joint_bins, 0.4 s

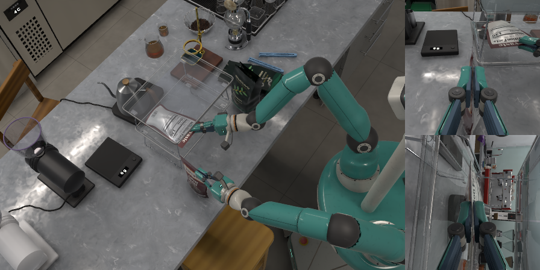R joints 12 24 117 -1 -43 -108, 652 -337 154, 97 -14 -21, 20 -6 98, 2. L joints -23 42 91 120 22 -148, 651 -129 202, 62 -74 -26, -77 -64 0, 2. Torso joints 527. Camera 610 506 1572, 1 -50 -87, -99 12 -8

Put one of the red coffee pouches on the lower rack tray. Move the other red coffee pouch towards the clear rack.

129 129 126 127 131 129 39 128 129 127 126 127 130 95 128
